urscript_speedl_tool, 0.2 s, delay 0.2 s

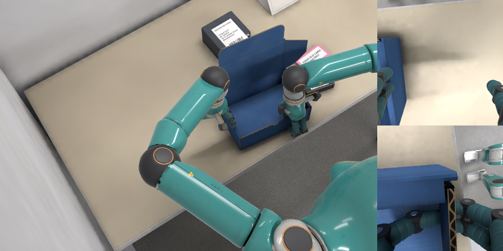R 182 1511 793, 3 100 -9, 39 -9 -92, 0, tips 0 -7 127, 12 8 129, -12 9 129. L -65 1407 744, -13 99 -6, -92 -14 -37, 126, tips 0 72 145, 12 -71 147, -12 -72 147. Base. Camera 2315, -8 88 47, 100 9 0

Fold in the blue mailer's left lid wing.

speedl(in_tool([0.000, 0.000, 0.000, 0.00, 0.00, 0.00]), a=5) # right
rq_move(255) # right
set_thumb([0.000, 0.000, 0.000]) # right
set_index([0.000, 0.000, 0.000]) # right
set_middle([0.000, 0.000, 0.000]) # right
speedl(in_tool([-0.011, 0.002, -0.019, 0.43, -0.37, 0.94]), a=5) # left
rq_move(67) # left
set_thumb([0.000, -0.014, 0.001]) # left
set_index([0.000, 0.050, 0.002]) # left
set_middle([0.000, 0.045, 0.000]) # left
set_base([0.000, 0.000, 0.00])
